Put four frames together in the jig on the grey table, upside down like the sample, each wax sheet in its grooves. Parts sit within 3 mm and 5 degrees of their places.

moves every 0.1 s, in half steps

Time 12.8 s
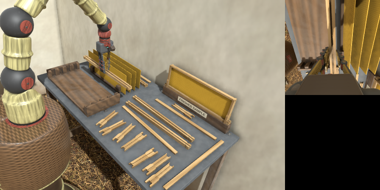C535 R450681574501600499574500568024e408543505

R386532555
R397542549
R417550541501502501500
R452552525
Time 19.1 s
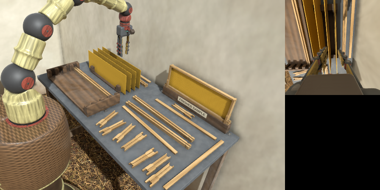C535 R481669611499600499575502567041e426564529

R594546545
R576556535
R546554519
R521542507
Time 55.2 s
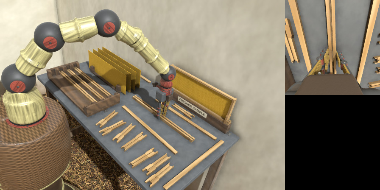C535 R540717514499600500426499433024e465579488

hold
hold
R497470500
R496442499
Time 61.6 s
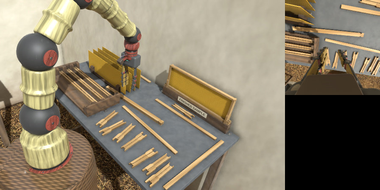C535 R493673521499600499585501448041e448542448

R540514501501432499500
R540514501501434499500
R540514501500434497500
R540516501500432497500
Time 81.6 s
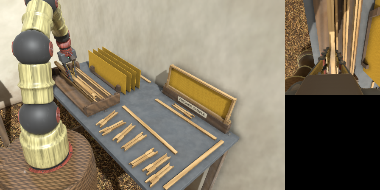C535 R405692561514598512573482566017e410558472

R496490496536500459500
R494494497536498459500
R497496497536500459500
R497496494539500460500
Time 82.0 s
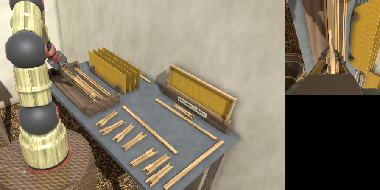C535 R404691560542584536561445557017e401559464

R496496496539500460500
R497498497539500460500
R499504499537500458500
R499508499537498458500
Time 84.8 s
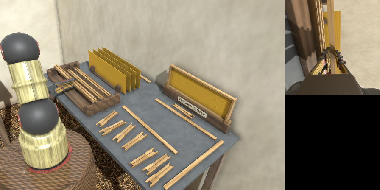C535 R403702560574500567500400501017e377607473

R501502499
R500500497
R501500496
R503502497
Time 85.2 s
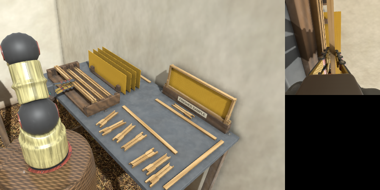C535 R403703560574500567500400501017e376608473

R503502497
R501502499
R501496499
hold
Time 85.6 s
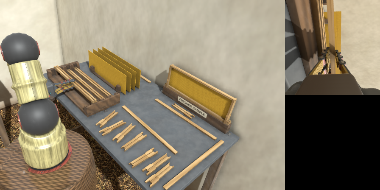C535 R403704560574500567500400501017e376609474

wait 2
R501496496
hold
R501496496500500500517
hold
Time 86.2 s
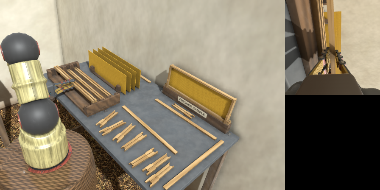C535 R403704560574500567500400501017e376609473

hold
R501496499
hold
hold
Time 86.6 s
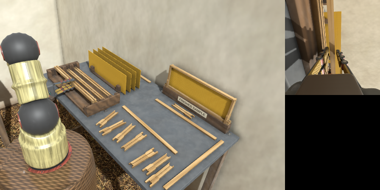C535 R403704560574500567500400501031e376609474

hold
hold
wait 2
R485496481
R468496467
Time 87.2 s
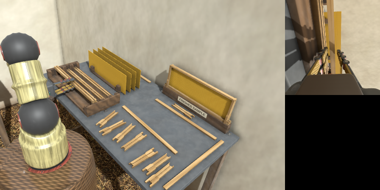C535 R402704559574500567500400501034e375608473

R461492460496500507500
R464486466488500514500
R482476481477500525500
R501472496467500535500
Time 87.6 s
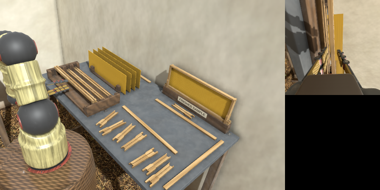C535 R394702552573513567509401510034e373599466

R508466503464500541500
R508466503463502542500
R506464503461502543500
R506466503461500543509
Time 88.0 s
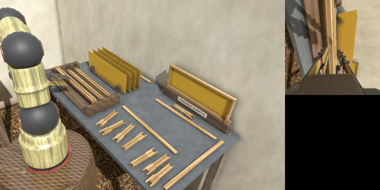C535 R396695553564552557538415536034e385574460

R510470507463500542500
R515474510461500540500
R520480514460500542500
R524484519461502543500
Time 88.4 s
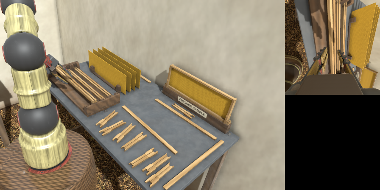C535 R398691555542582538560443556041e397559459

R525486520463502542500
R525486520463500542500
R524486519466500539500
R521488516468500536500
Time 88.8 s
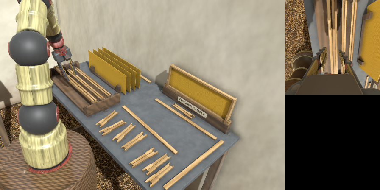C535 R403688560515598513572480566043e408555468

R514492509474500528500
R510494504483500520500
R506494500
R503496497497500503500
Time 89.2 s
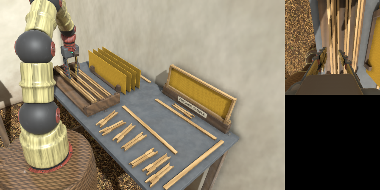C535 R405687562500600500574500567043e413557474

R501496496
hold
hold
hold
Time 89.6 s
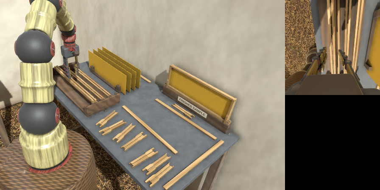C535 R405687562500600499574501567043e414558475

R503498497
hold
hold
R501498496
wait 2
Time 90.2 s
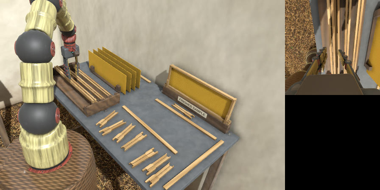C535 R405687562500600499574501567043e414558475

hold
R503496497
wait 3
R500514497
R500534497
R500544497
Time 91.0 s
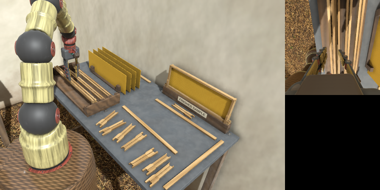C535 R405691562500600499574501567043e413560476

R501540499
R503532497
R503524497
R501512496
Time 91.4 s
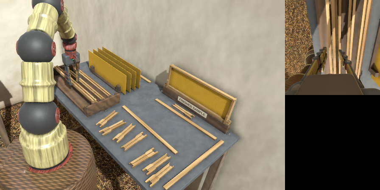C535 R405699562500600499574501567043e413563479

hold
R501496499
hold
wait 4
R500494497
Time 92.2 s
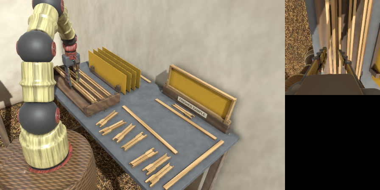C535 R405700562500600499574501567043e413564480

hold
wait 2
R501496499500500500470
hold
hold
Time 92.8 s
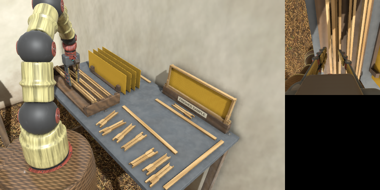C535 R405700562500600499574501567043e413564480

hold
hold
hold
hold
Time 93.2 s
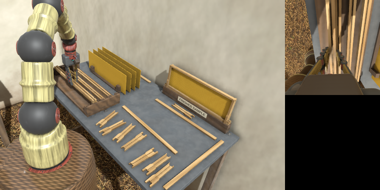C535 R405700562500600499574501567025e413564480

hold
hold
hold
hold
hold
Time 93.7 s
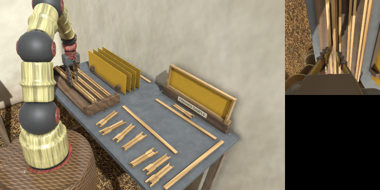C535 R405700562500600499574501567024e413564480

R500484494
R496474493
R487476487
R483488480
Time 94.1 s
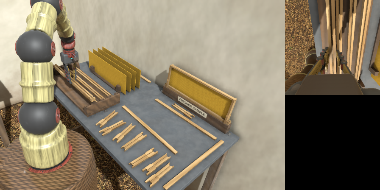C535 R403696560500600499574500567024e413561478

R482494479
R482494481
R489496489
hold
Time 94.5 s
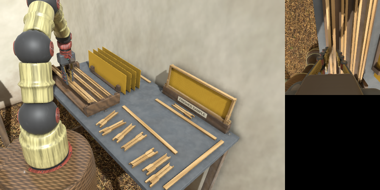C535 R400696557500600499574500567024e411560476

hold
hold
hold
R501496496
hold
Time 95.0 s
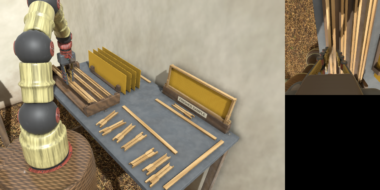C535 R400696557500600499574501567024e411560476

hold
hold
R500506497
R500516497
R501520496
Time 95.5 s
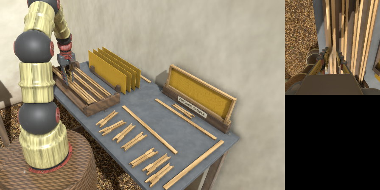C535 R400698557500600499574501567024e411561477

R503520497
R503528497
R500536497
R500540497
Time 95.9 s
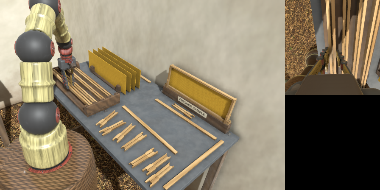C535 R400705557500600499574501567024e410565479

R500536497
R501526499
R503514497
R503504497
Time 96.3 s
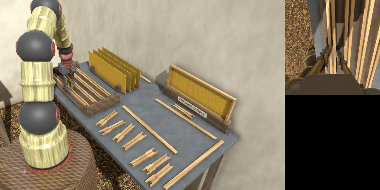C535 R400712557500600499574501567024e410568482

hold
hold
R500498497500500500514
hold
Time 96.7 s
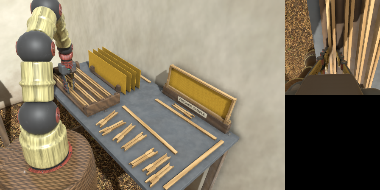C535 R400712557500600499574500567024e410569482

hold
hold
hold
hold
hold
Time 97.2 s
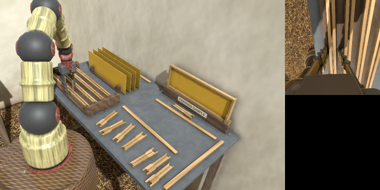C535 R400712557500600499574500567038e410569482

hold
R503470497
R507444493500502500505
R530432465501512501500
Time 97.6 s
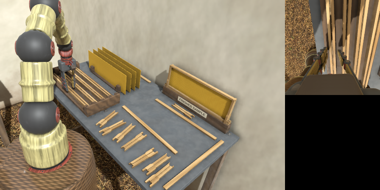C535 R401705556500600500575500566038e410565480

R559444432500524500500
R579460409500530500500
R586478402500534500500
R589490399497536500500
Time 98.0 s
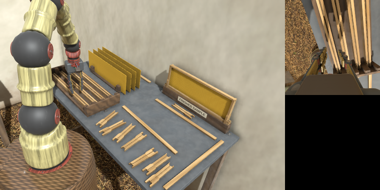C535 R417698537499600501588500547043e418553465

R588492398497538500500
R588492398499538499500
R589492397499536499500
R591490398499536499500
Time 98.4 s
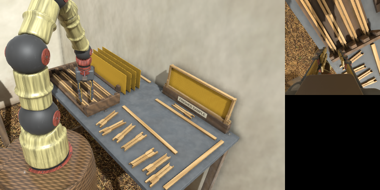C535 R436697516499600501598501521043e426546451

R591492398499538499500
R589492397496538499500
R589492397496536499500
R591492398499536499500
